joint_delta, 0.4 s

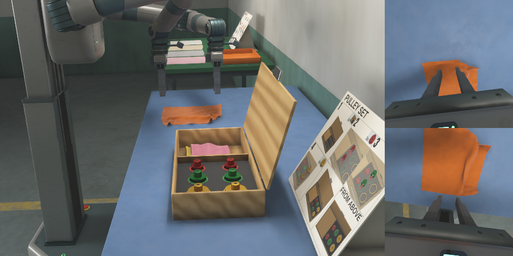R joints 105 2 -122 127 -97 57 -58, 370 21 909, 0 -1 -100, 2 -100 1, 44. L joints 77 19 -86 94 77 -90 76, 601 28 909, 0 -1 -100, 2 -100 1, 44. Torso joints 753. Base. Camera 518 -1786 1379, -1 94 -33, 100 0 -4

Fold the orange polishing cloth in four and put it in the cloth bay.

R458504464478448491499500 L468488484486468524502500 B500500500
